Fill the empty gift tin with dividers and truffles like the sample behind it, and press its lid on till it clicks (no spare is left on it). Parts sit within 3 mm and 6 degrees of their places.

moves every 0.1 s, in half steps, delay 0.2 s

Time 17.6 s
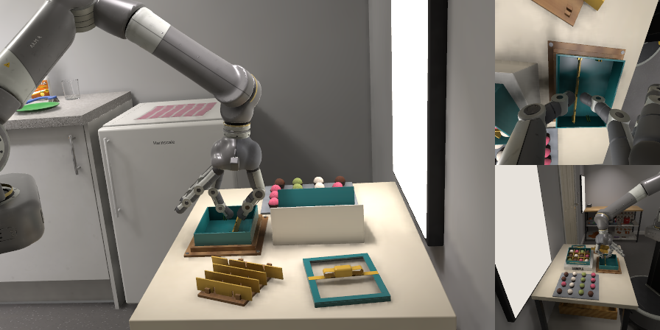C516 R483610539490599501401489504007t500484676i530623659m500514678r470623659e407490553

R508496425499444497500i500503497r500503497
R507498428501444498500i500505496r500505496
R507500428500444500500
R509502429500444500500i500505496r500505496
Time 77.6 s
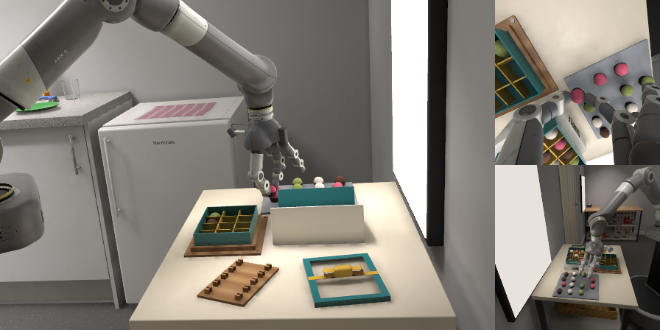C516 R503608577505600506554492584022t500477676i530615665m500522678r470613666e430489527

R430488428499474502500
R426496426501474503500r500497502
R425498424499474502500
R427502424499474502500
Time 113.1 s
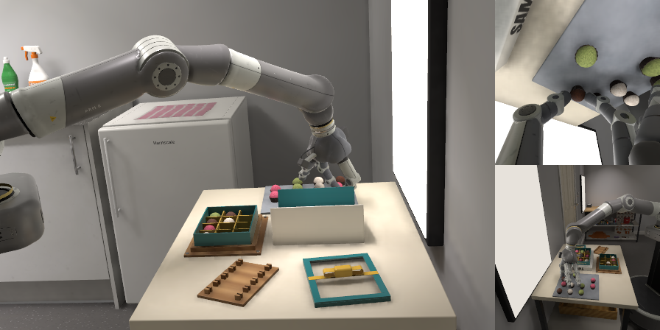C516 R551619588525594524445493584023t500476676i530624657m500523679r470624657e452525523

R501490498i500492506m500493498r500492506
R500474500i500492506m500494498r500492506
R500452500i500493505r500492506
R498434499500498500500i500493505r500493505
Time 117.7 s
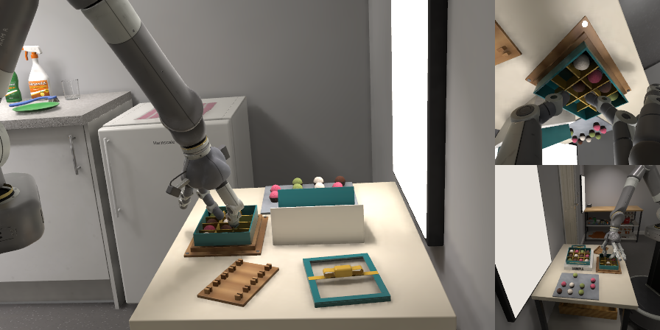C516 R476612537522594527436493576028t500473676i530621660m500525678r470621661e413468484

R532474559494498508500i500503497
R541484574493500510500
R547492584490500511500i500503497
R549496589488498512500i500503497
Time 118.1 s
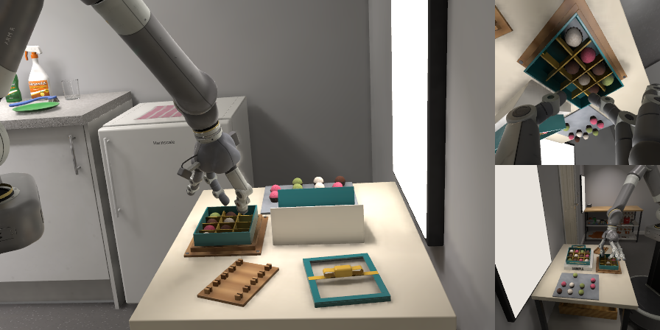C516 R482607547517595525435492576039t500468676i530621661m500530678r470624657e414468489

R550498592488498512500
R551498590490500513500i500503497
R549500589490500513500i500503497
R547504588490498513500i500506495
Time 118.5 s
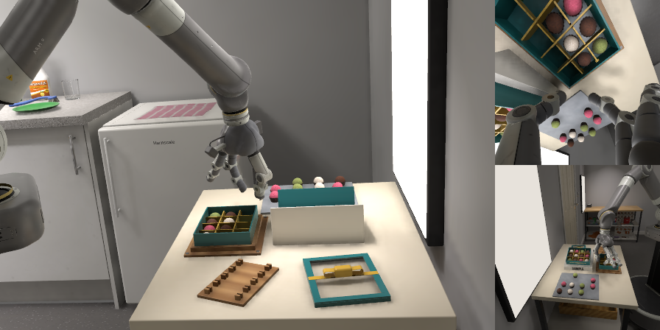C516 R493606567508598516435492576040t500467676i530619662m500531678r470624657e425477503

R546508585490498511500i500507494
R542518572492500507500i500508493
R531524556495500506500i500503497
R521522536
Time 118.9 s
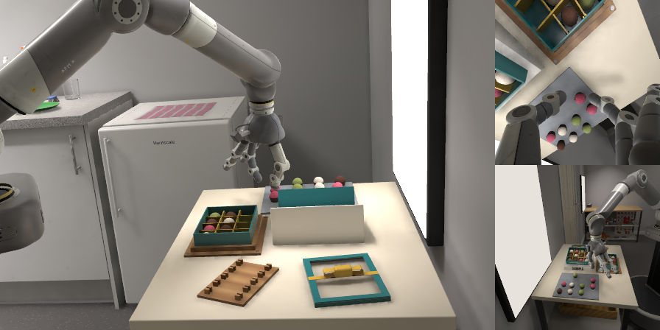C516 R503608586497600508436492576040t500467676i530623659m500531678r470624657e437493519

R511518518500500500500
R504508506
hold
hold
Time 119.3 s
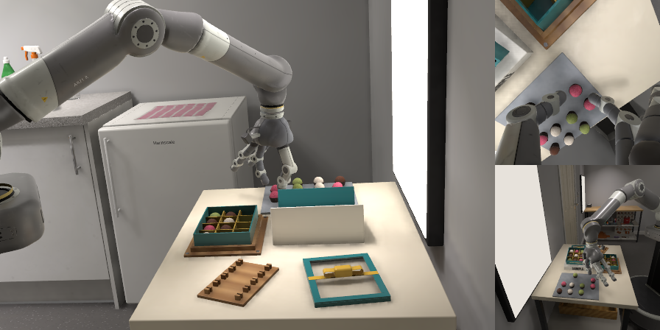C516 R506613593494600506436492576040t500467676i530624657m500531678r470624657e442505528

hold
hold
R503514499t500506500m500495500
R503526499
R502532501m500495500
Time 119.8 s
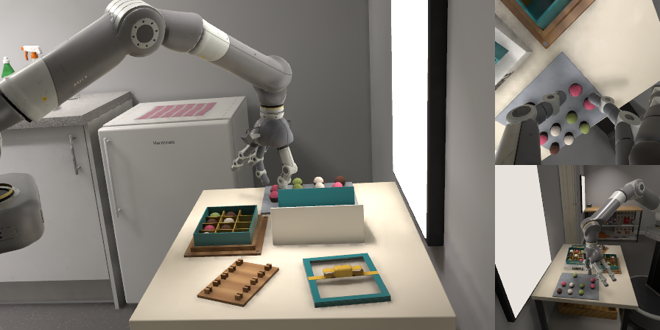C516 R506612593495600506436492576040t500467676i530624657m500531678r470624657e442505528

R500526500t500506500m500495500
R500516500t500506500m500495500
R500508500t500506500m500495500
R500502500t500502500m500499500
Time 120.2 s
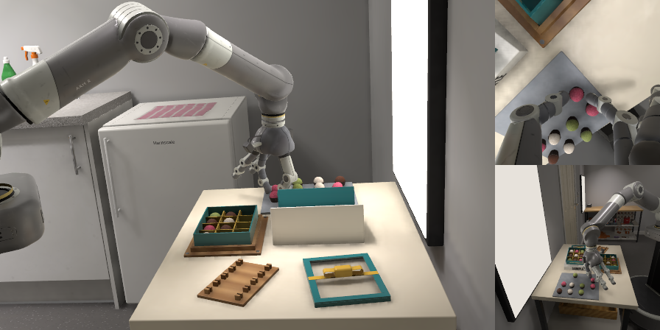C516 R507619593495600506436492576028t500473676i530625657m500525678r470624657e443508529

Rt500502499i500498502m500495498r500498502
Rt500503499i500493506m500494498r500493506
R500500500t500504498m500493498
R500490500i500492506r500492506
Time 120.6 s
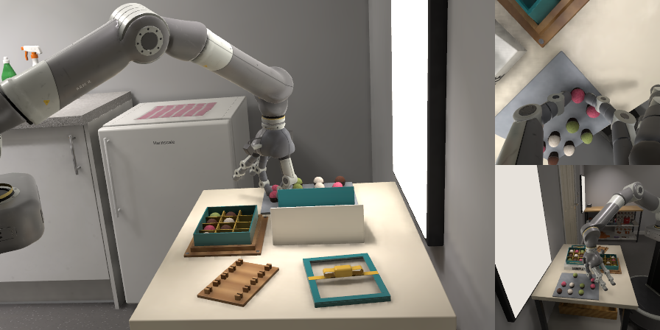C516 R507619593495600506436492576022t500477676i530624658m500522678r470624658e443509529

R501476498500498500500i500493505r500493505
R496456494500494500500i500493505r500493505
R493444486500490500500i500493505r500493504
R484444468500486500500t500502500r500495503
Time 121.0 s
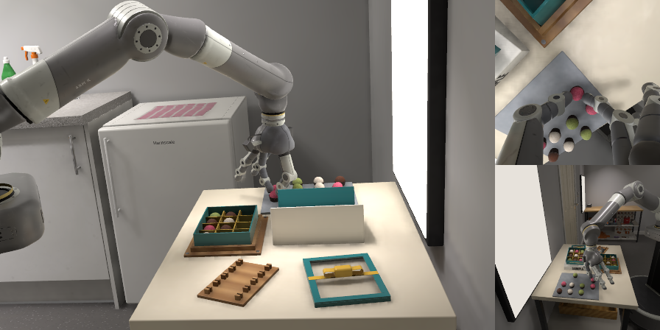C516 R507616592495600506435492575015t500479675i530614665m500517677r470614665e443508528

R476454452500482500500t500500501i500513490m500500501r500514489
R482474463500486500500t500502501m500499501
Rt500502501i500513490m500498501r500513490
Rt500503501m500497501
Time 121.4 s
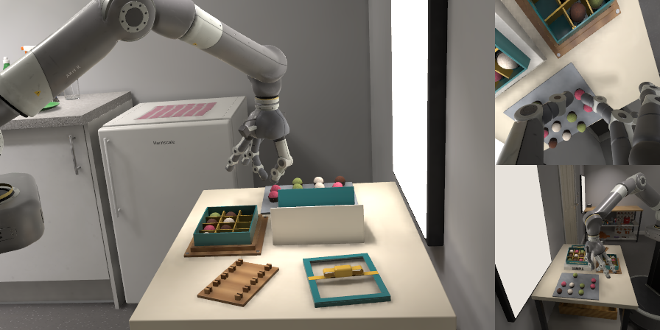C516 R503605584495600506427492567012t500480675i530616664m500516677r470616663e439497522

R500502500t500504501m500496501
Rt500505500m500496500
Rt500505500m500495500
Rt500500499m500501500
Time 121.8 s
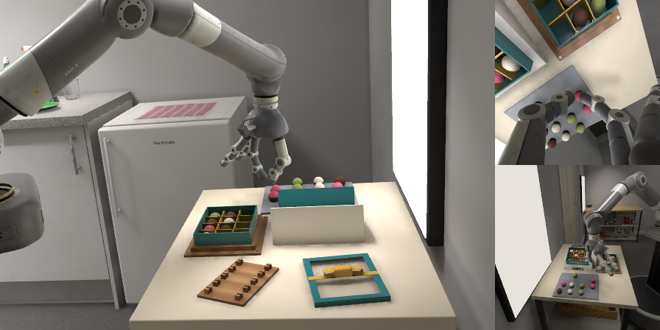C516 R503605584495600506426492567006t500484676i530624657m500513678r470624657e438496521

R504502511t500489500m500511500
R509506524t500481500m500520500
R513520535
R514532537t500489500
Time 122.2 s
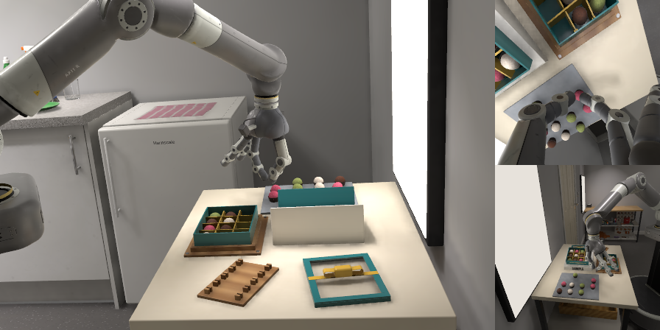C516 R503605585495600506426492567006t500484676i530624658m500514678r470624657e439496521

R512532527
R507526514500500500500
R504516506
hold
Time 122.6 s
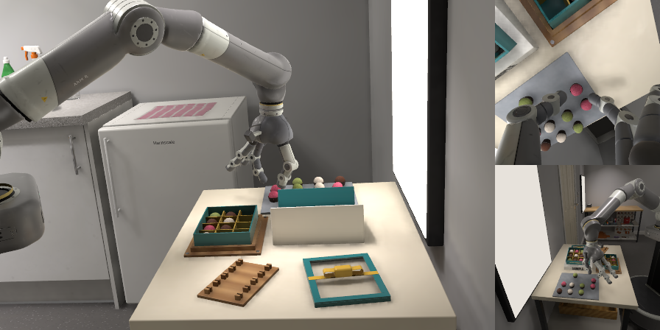C516 R506611592494600505426492567038t500468676i530624658m500530678r470624657e442504527

hold
hold
hold
R500512500t500502500m500498500
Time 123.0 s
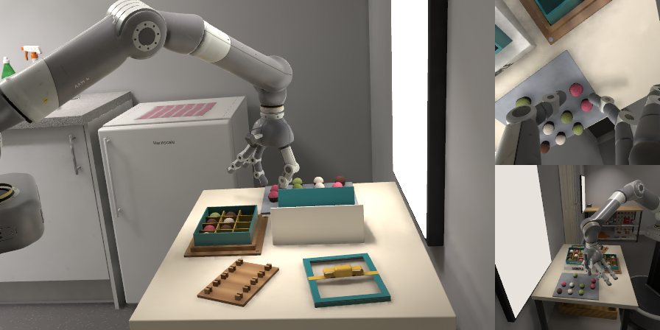C516 R506613593494600505426492567040t500467676i530624658m500531678r470624657e442506528

R498526499t500505500m500495500
R498532499m500495500
R500526500t500505500m500495500
R500516500t500505500m500495500
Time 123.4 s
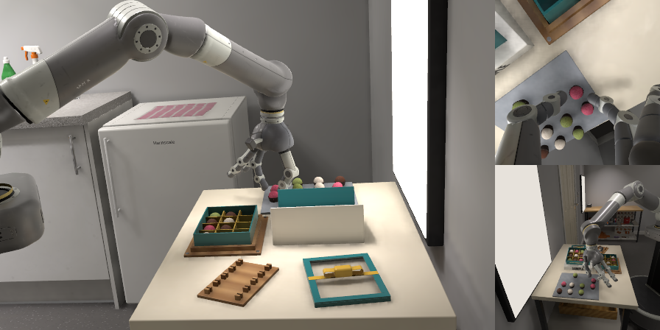C516 R506616593494600505426492567034t500470676i530624658m500528678r470624657e443508528

R500506500t500505500m500495500
Rt500505500m500495500
R500500500t500501500m500499500
Rt500503499i500499501m500495498r500498502
R500498500i500496504m500494498r500493506
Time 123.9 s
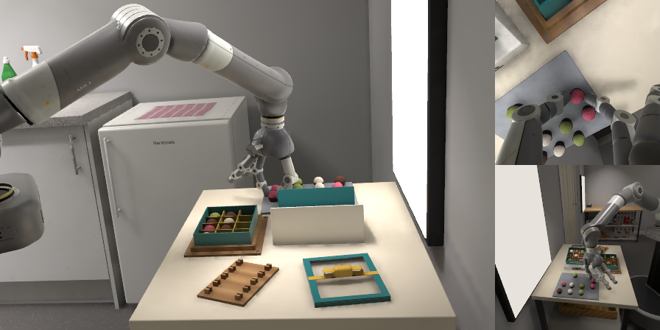C516 R506619593494600505426492567024t500475676i530624658m500523679r470624657e444509529

R500488500t500504499i500494505m500493498
R501476498500498500500i500494505r500492506
R496458494500494500500i500495504r500492506
R493444486500492500500i500495504r500492505
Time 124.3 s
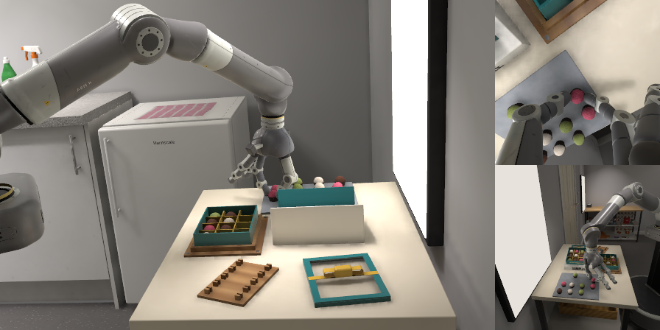C516 R506618593494600505426492567022t500476676i530621661m500521678r470619661e443509529

R485442466500488500500i500496503r500493504
R473454448499484502500
R466470431499480502500
R461484418500478500500i500498501r500499501
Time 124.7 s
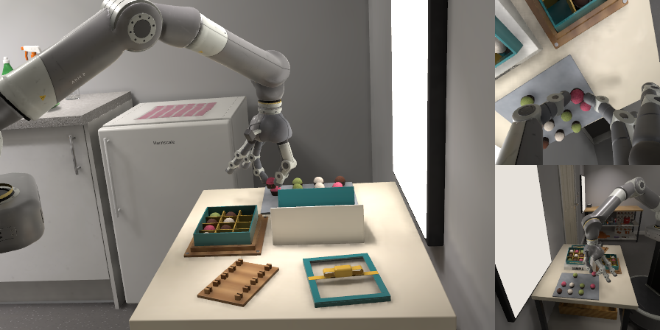C516 R505609591494600505423492563022t500476676i530615665m500521678r470611667e440501524

R457492412499478502500
R457496412499476502500i500498501
R459500413499476502500i500497502
R457500412499476502500
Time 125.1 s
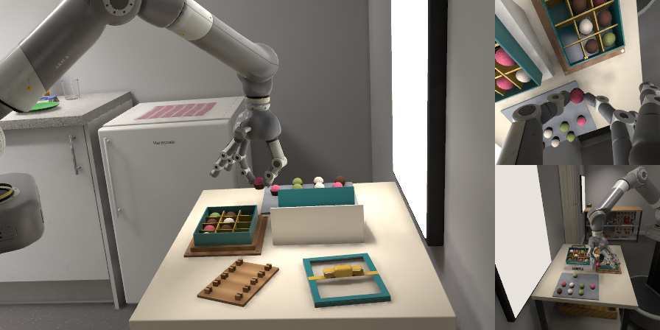C516 R496603572494600504413493548022t500476676i530612667m500521678r470608669e435488512

R457500412499476502500
R457500412499478502500
R459502413499478502500
R460506415499480502500
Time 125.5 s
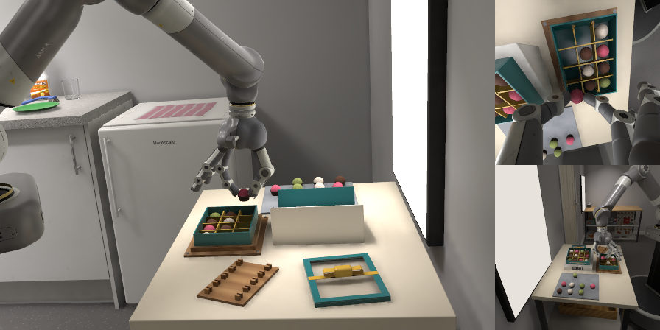C516 R487603552493600503405492531022t500476676i530609669m500521678r470608669e427478500

R466520427499484502500
R472532445499486502500
R485538466
R492538483498496499500
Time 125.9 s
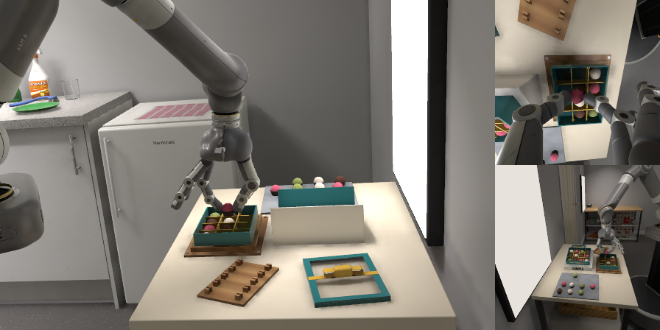C516 R479604535493600502402492517022t500476676i530609669m500521678r470608669e421472490

R496530494
R498518499
R500506500
hold
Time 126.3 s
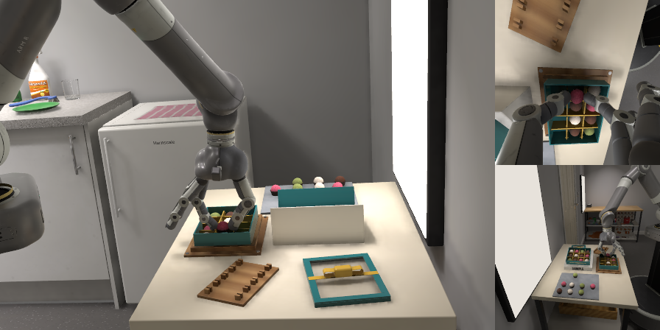C516 R475613529492600501401492511022t500476676i530609669m500521678r470608669e423474489

R500500500
hold
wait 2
R503498499t500502499m500498499
R507496499t500499500m500499500
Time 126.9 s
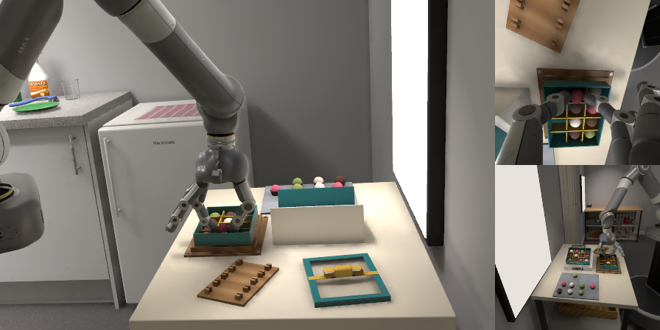C516 R475614528493600501401492511022t500476676i530609669m500521678r470608669e424475489

Rt500498500m500502500
Rt500497500m500502500
Rt500498500m500502500
Rt500499500i500507495r500508495
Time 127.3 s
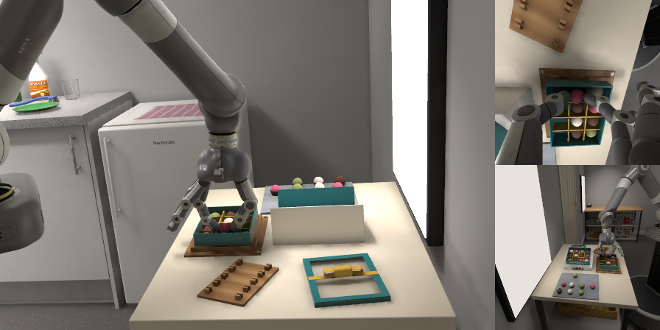C516 R476614528493600501401493511024t500474676i530609669m500522678r470608669e424475489

Ri500511492m500501500r500512492
Ri500512491r500513491
Rt500497500i500509493m500504500r500509493
R505496498499500493500t500494500i500506495m500507500r500506495
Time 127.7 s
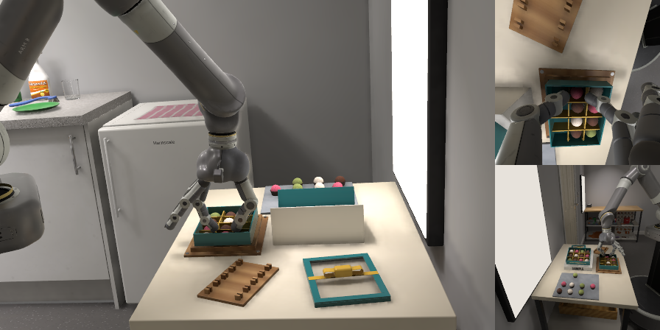C516 R476614528493600501401493511027t500473676i530617664m500524678r470616664e424475489

R513490500499500484500
R520488500498500479500r500503497
R522490499498500477500
R522494499497500479500
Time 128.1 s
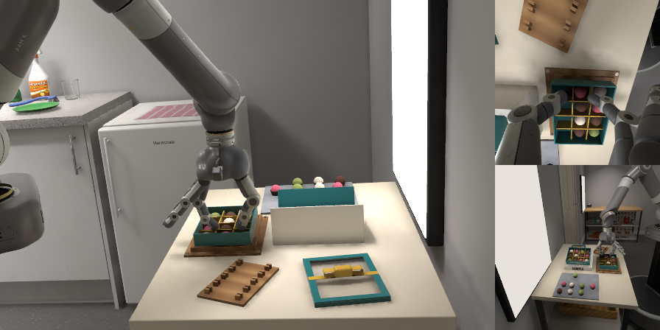C516 R479612528500600500401500511038t500468676i530624658m500530678r470624658e421473490

R515498500498500486500r500503497
hold
hold
hold
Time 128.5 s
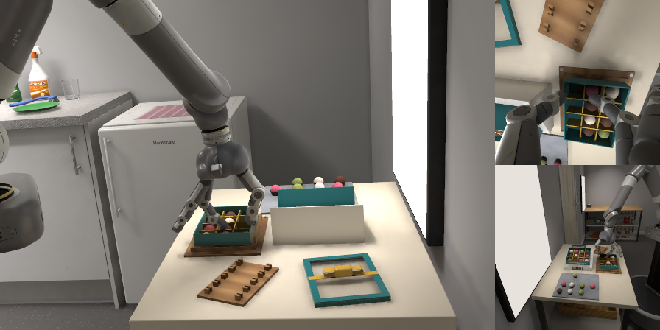C516 R483611528513599498401513511040t500467676i530624657m500531678r470622659e417470493

hold
R500504500
R500508500
R500508500
R498506499
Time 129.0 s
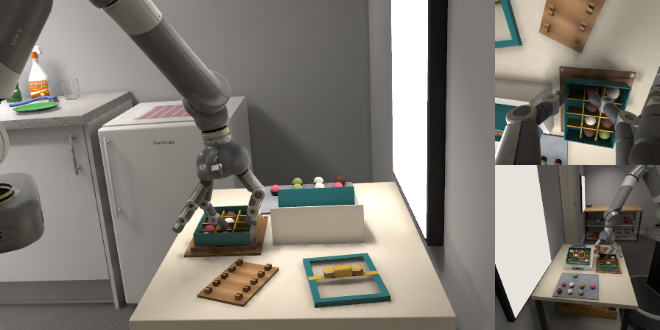C516 R483612528513599498402513511040t500467676i530624657m500531678r470622659e418470494

R495504497
R492502498
hold
R498498499
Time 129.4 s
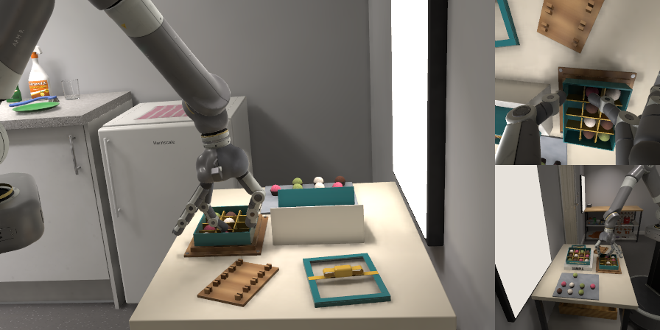C516 R482613528513599498402513511039t500467676i530624657m500529678r470622659e418471494

R498492499
R499484502
R504478511
R509480524503504499500
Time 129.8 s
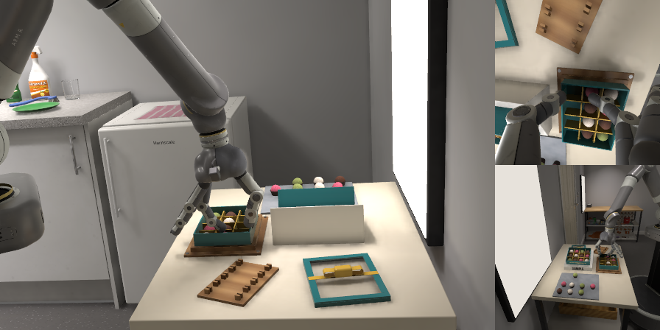C516 R482612528513599498402513511040t500467676i530624657m500530678r470622659e417470494

R517482545502510501500
R523482564503514503500
R528488581505520504500
R531496589507526503500
